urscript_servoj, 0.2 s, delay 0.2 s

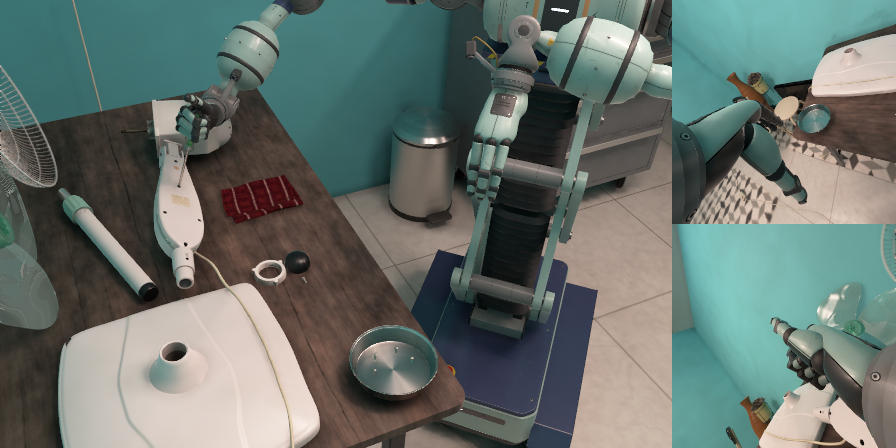R joints -6 83 -27 76 56 54 100, 517 -566 244, 64 77 -1, 71 -59 38, 0, tips 69 93 80, 22 40 61, 5 38 59, -12 35 53. L joints 92 14 -81 107 56 -98 87, 517 -40 299, 0 0 -100, -100 0 0, 96, tips 15 12 123, 21 -106 124, 4 -106 125, -13 -107 122. Torso joints 393. Camera 1496 97 982, -71 -29 -64, -38 93 0
servoj([-0.1042, 1.4416, -0.4717, 1.3196, 0.9764, 0.9454, 1.7532]) # right
rq_move(255) # right
set_thumb([0.069, 0.093, 0.080]) # right
set_index([0.022, 0.040, 0.061]) # right
set_middle([0.005, 0.038, 0.059]) # right
set_ring([-0.012, 0.035, 0.053]) # right
servoj([1.6074, 0.2521, -1.4151, 1.8624, 0.9836, -1.7180, 1.5191]) # left
rq_move(0) # left
set_thumb([0.015, 0.012, 0.123]) # left
set_index([0.021, -0.106, 0.124]) # left
set_middle([0.004, -0.106, 0.125]) # left
set_ring([-0.013, -0.107, 0.122]) # left
set_torso([0.393])

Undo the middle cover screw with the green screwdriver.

servoj([0.3768, 1.3025, -0.7114, 0.8979, 0.1947, 1.3332, 2.3752]) # right
set_thumb([0.064, 0.096, 0.080]) # right
set_index([0.022, 0.044, 0.057]) # right
set_middle([0.005, 0.043, 0.053]) # right
set_ring([-0.012, 0.040, 0.048]) # right
servoj([1.6077, 0.2474, -1.4160, 1.8540, 0.9841, -1.7167, 1.5156]) # left
